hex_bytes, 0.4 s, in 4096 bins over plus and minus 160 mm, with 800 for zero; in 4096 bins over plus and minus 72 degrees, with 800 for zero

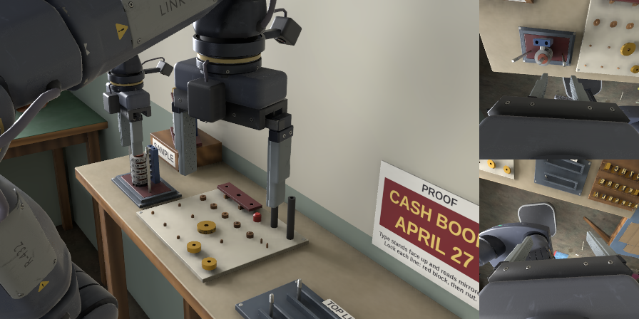R -10 267 555, 0 100 0, 78 0 -62, 110. L -217 447 1080, 0 100 0, 54 1 -84, 45. Camera 567, 0 41 91, 100 0 0

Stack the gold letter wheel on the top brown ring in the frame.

80680480280080080000092EBF8856800800800984
